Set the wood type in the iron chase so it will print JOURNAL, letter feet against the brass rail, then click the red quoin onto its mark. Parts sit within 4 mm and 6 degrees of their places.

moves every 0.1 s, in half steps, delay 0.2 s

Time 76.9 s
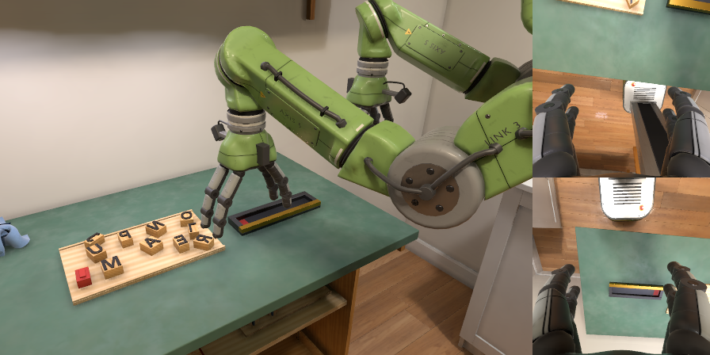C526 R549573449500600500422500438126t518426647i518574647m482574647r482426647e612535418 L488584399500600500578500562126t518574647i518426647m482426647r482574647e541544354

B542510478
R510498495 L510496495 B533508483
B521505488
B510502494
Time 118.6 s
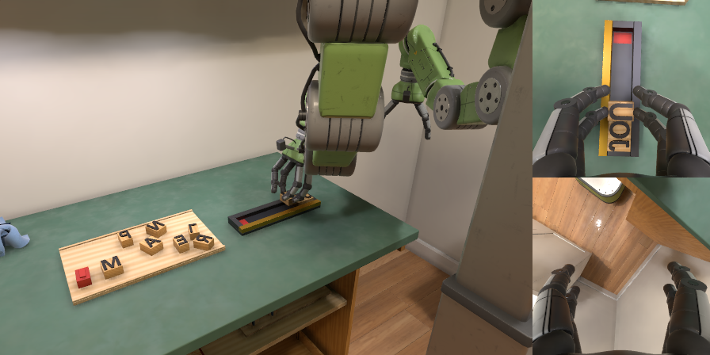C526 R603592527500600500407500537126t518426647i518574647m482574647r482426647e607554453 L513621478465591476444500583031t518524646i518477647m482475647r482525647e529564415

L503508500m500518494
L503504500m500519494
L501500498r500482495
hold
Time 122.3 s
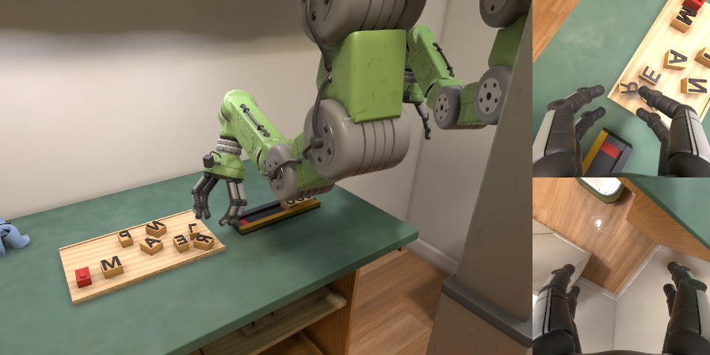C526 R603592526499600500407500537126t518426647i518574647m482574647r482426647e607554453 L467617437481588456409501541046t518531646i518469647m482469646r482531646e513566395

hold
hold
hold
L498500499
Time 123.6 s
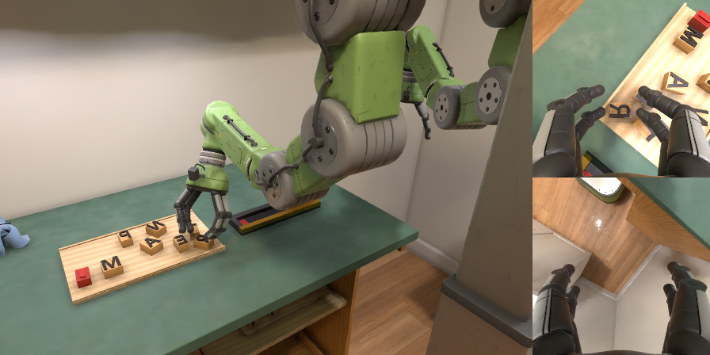C526 R603592526500600500407500537126t518426647i518574647m482574647r482426647e607554453 L462621432482587453406500535046t518531646i518469647m482469646r482531646e512568394

L501510498
hold
hold
Lt500498500i500503500m500502500r500498500
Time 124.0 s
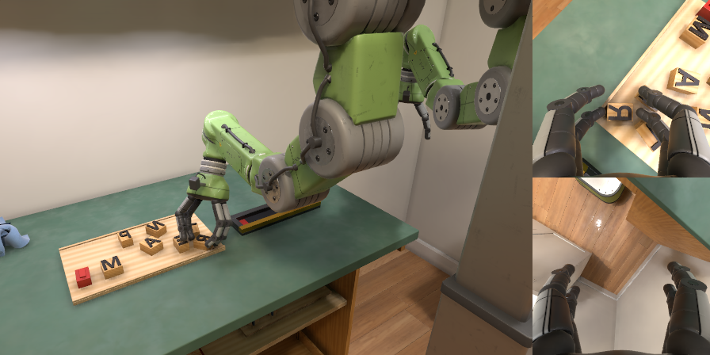C526 R603592526500600500407500537126t518426647i518574647m482574647r482426647e607554453 L462625432482587453406500535046t518531646i518469647m482469646r482531646e512569394

Lt500495500i500505500m500504500r500496500
hold
Lt500495500i500505500m500504500r500496500
Lm500504500r500496500
Li500503500
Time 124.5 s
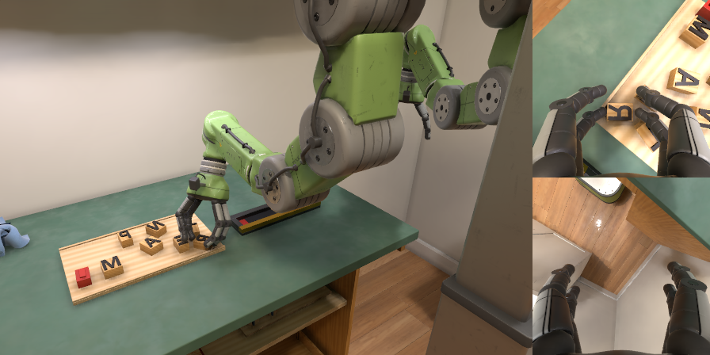C526 R603592526500600500407500537126t518426647i518574647m482574647r482426647e607554453 L462625432482587453406500535039t518527646i518472646m482471646r482528646e512569394

Lt500492498i500512497m500512497r500488497
Lt500486495i500521493m500521493r500479493
L500496497t500487495i500520492m500522492r500478492
L500486497t500506502i500492503m500502501r500498501
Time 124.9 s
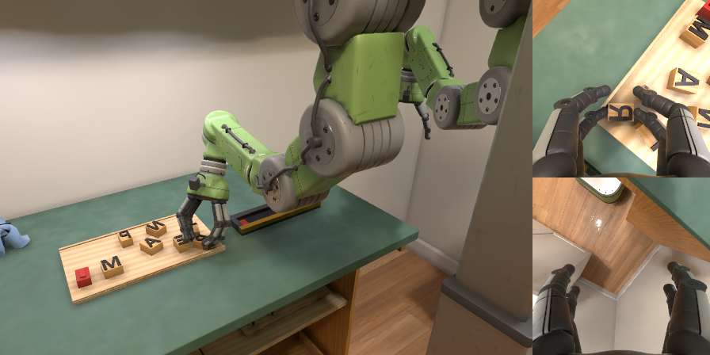C526 R603592526500600500407500537126t518426647i518574647m482574647r482426647e607554453 L462625432482587453406500535025t518521646i518480645m482474646r482526646e512569394

L501474498
L506460505500502500500i500483506
L515452510500506500500m500504500r500496500
L534456525501512498500m500505499
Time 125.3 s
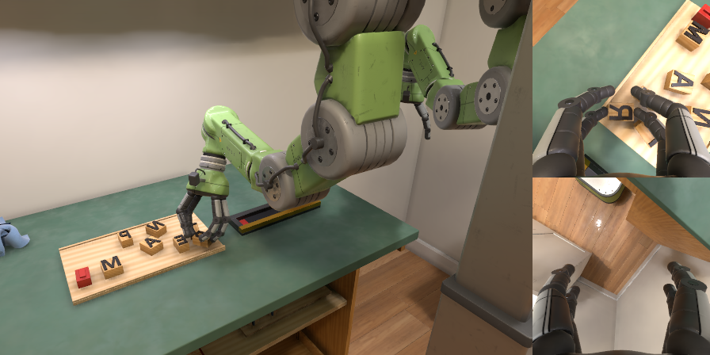C526 R603592526500600500407500537126t518426647i518574647m482574647r482426647e607554453 L463620432482587454407500536028t518523646i518479647m482473647r482527647e512567394

L552466544501518498500i500499500r500495499
L568482559501526498500m500505499
L580494569501532498500m500506499r500494498
L585500573501532498500
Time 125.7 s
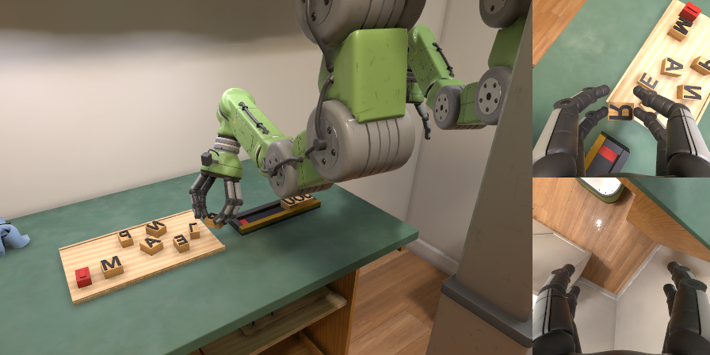C526 R603592526500600500407500537126t518426647i518574647m482574647r482426647e607554453 L471613440477587457411499546032t518524647i518476647m482474647r482527648e514563395

L586502575501532498500m500507498r500494498
L586506575500534500500r500493498
L586512575500534500500
L581516568500530500500m500508498
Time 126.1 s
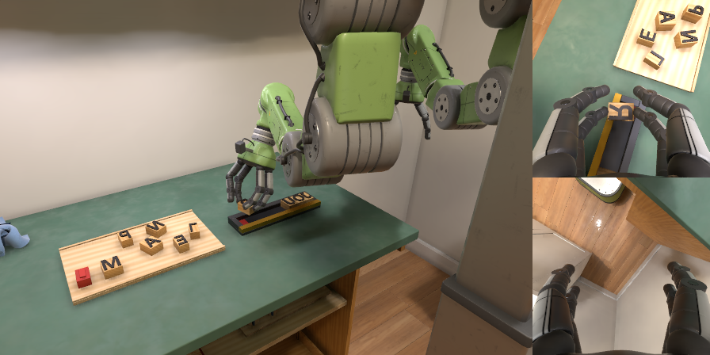C526 R603592527500600500407500537126t518426647i518574647m482574647r482426647e607554453 L489614456468587463425500566032t518524647i518476647m482474647r482526647e520563402

L572516560500526500500r500492498
L552512544502520501500
L531508526503512500500m500509497r500491498
L512504510
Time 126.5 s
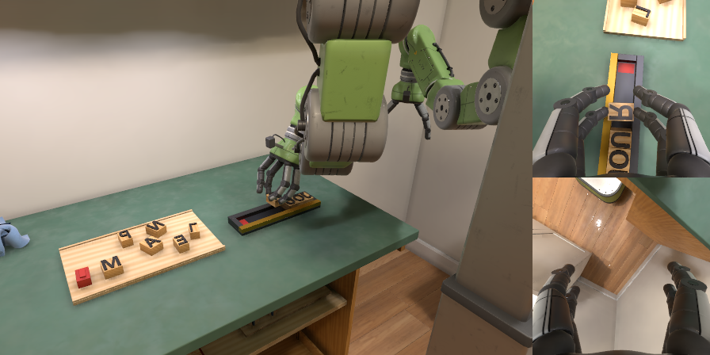C526 R603593527500600500407500537126t518426647i518574647m482574647r482426647e607554453 L505617471459586470441500581032t518524647i518476647m482474647r482526647e527562412

L502500501501502498500
Lm500509497r500490497
L500498497m500510497
hold
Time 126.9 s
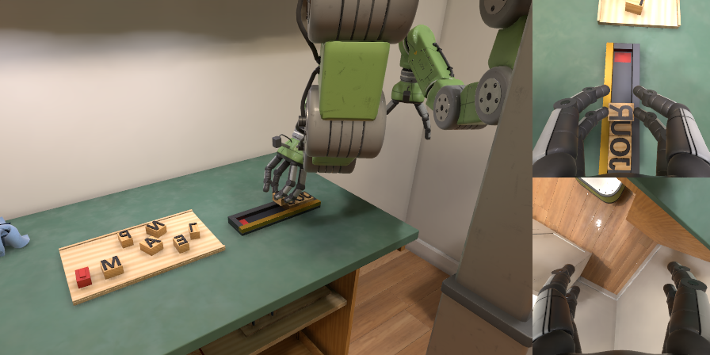C526 R603592526500600500407500537126t518426647i518574647m482574647r482426647e607554453 L508618473458586472444500583032t518524647i518476647m482474647r482526647e529562414

Lr500489497
Lm500511498
hold
hold
L498504499m500512497r500488497
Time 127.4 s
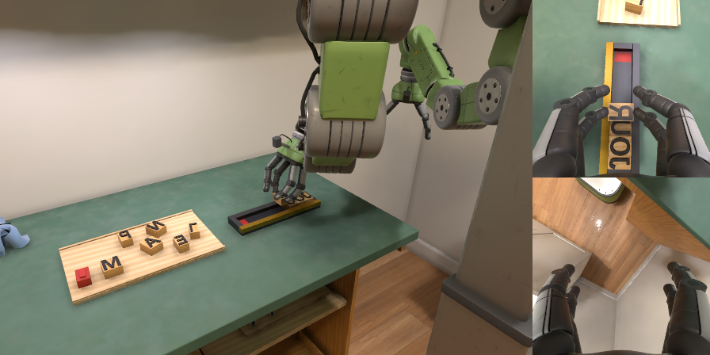C526 R603593527500600500407500537126t518426647i518574647m482574647r482426647e607554453 L508618474458586472444500583032t518524647i518476647m482474646r482526647e529562414

L498508499500502500500
L498514499
L498518499m500513497r500487497
L498518499
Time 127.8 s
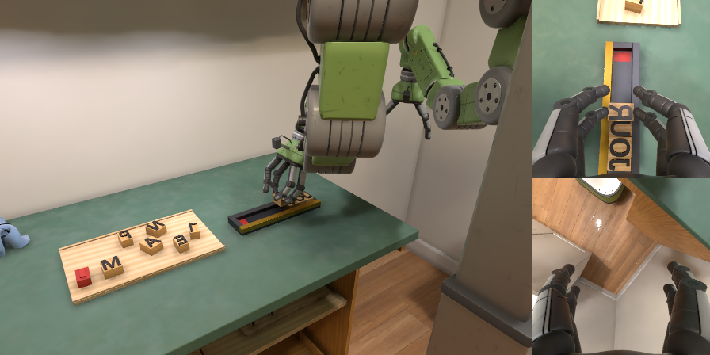C526 R603592527500600500407500537126t518426647i518574647m482574647r482426647e607554453 L507619474458586472444500583032t518524647i518476647m482474647r482526647e529563414

L500516497
L501512498m500514496
L504508498r500487496
L503504500r500486496
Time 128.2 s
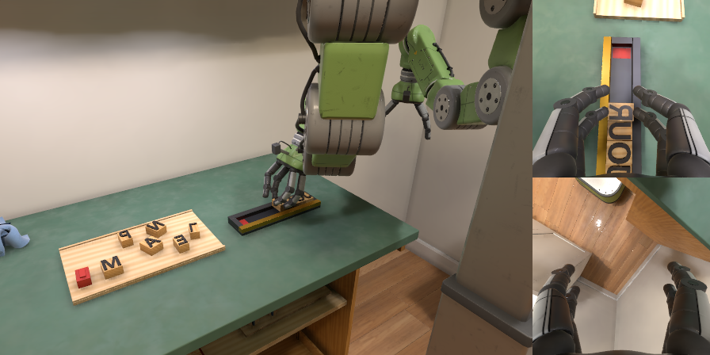C526 R603593527500600500407500537126t518426647i518574647m482574647r482426647e607554453 L507623474458586472445500583032t518524647i518476647m482474647r482525647e529564414

Lm500515496
L501500498
hold
Lr500485496
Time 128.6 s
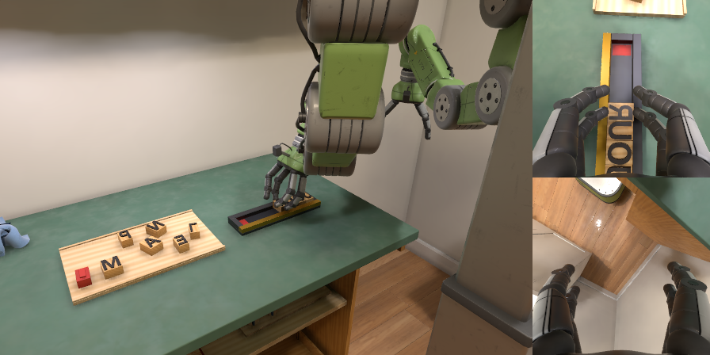C526 R603592526500600500407500537126t518426647i518574647m482574647r482426647e607554453 L508624474458586472445500583032t518524647i518476647m482474647r482525647e529564415

Lm500516495
Lt500503500i500497500m500513496r500488496
Lt500509500i500491500m500507497r500494497
Lt500510500i500490500m500504497r500497497
Lt500507500m500502497r500499498
Lm500501498r500500498
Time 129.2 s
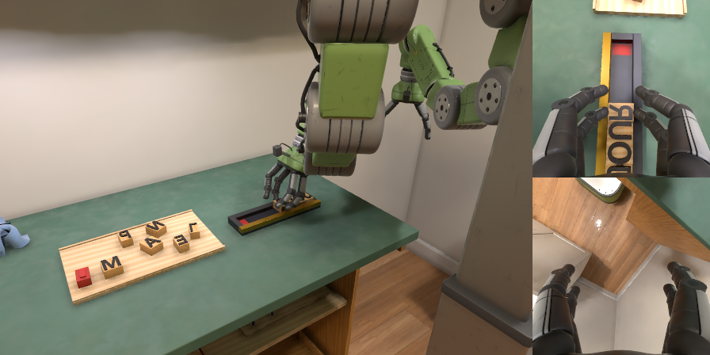C526 R603593527500600500407500537126t518426647i518574647m482574647r482426647e607554453 L508624474458586472445500583046t518531647i518470647m482474646r482526646e529564415

Lm500500499r500501499
Lm500498500r500502500
Lm500497501r500503501
Lm500496501r500505501
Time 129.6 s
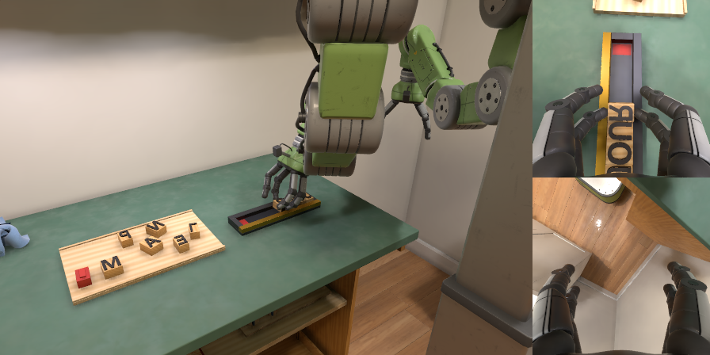C526 R603593527500600500407500537126t518426647i518574647m482574647r482426647e607554453 L508624474458586472445500583052t518534647i518466647m482473645r482528645e529564415

Lm500495502r500505502
Lm500496501r500504501
Lm500497501
hold
